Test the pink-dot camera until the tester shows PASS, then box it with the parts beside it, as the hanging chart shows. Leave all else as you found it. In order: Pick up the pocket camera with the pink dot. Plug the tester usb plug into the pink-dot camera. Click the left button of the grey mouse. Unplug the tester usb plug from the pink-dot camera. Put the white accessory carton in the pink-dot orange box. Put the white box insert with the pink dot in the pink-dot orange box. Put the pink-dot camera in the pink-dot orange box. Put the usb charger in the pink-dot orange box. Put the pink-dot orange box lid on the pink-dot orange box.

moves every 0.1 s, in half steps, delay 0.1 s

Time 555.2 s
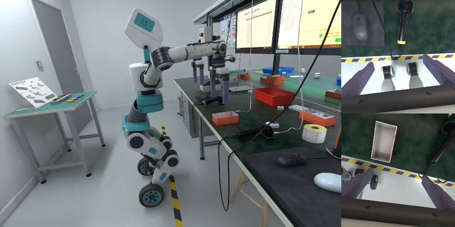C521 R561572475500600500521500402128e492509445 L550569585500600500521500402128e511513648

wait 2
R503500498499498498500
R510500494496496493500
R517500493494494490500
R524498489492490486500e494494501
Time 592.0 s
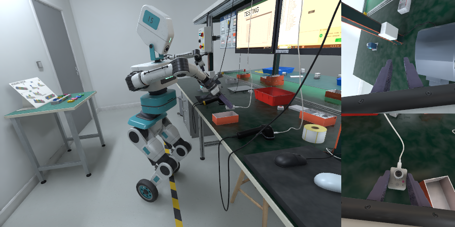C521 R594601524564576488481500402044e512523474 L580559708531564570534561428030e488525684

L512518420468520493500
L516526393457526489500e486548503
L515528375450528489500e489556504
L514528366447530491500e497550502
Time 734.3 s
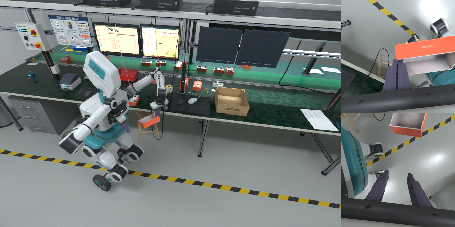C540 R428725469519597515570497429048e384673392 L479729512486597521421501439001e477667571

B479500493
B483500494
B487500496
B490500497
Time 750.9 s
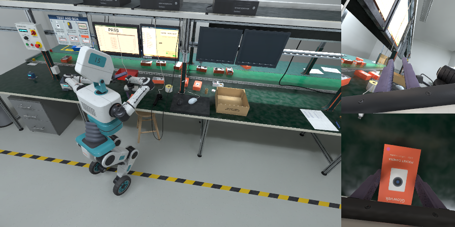C540 R412767617502598517599500489083e461680553 L395707650592464515494449414022e263712618

hold
hold
R500502500500500500522
hold
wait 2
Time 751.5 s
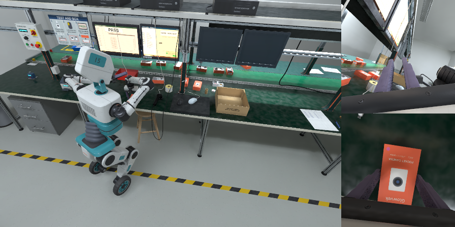C540 R412767617502598517599500489102e460680553 L395707650592464515494449414022e263712618

hold
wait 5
R500490500
R500472500
R501450499e499476487
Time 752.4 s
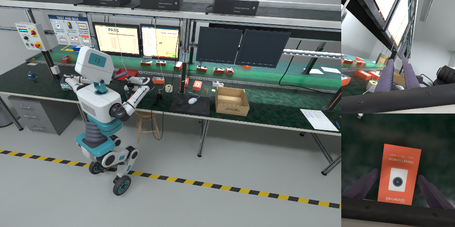C540 R412766617502598517599500489105e460680553 L395707650592464515494449414022e263712618

R503432497e499468482
R511420492e505466473
R526414484e515466464
R534418478e519468459
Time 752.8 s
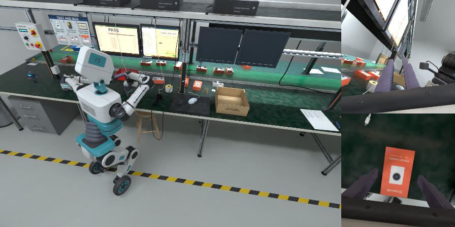C540 R413752617502598517599500489105e461674549 L395707650592464515494449414022e263712618

R533430477e519474462
R526448481e513482471
R517466489
R509484495
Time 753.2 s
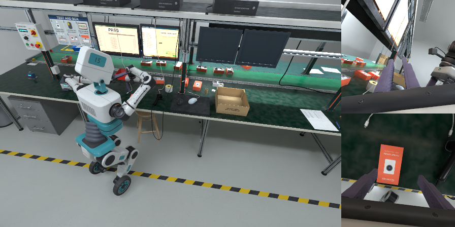C540 R420737612502598518599500489105e465668540 L395707650592464515494449414022e263712618

R503494497
hold
hold
hold
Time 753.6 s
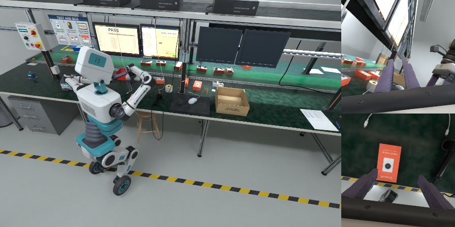C540 R421734611502598517599500489105e465667539 L395707650592464515494449414022e263712618

hold
hold
hold
hold
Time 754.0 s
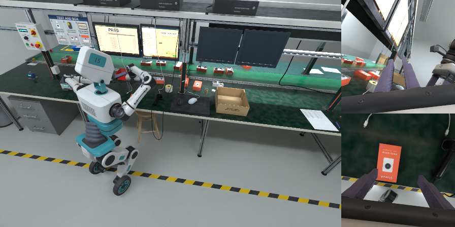C540 R421734611502598517599500489105e465667539 L395707650592464515494449414022e263712618

hold
hold
hold
hold
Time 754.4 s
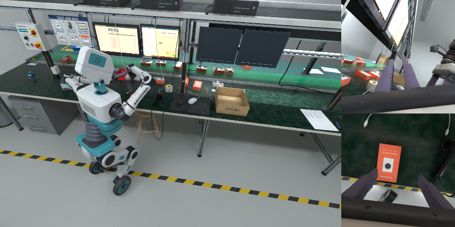C540 R421734611502598517599500489105e465667539 L395707650592464515494449414022e263712618

hold
hold
hold
hold
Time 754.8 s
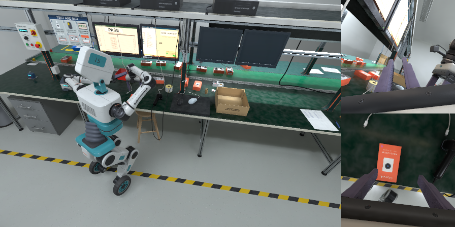C540 R421734611502598517599500489105e465667539 L395707650592464515494449414022e263712618

done
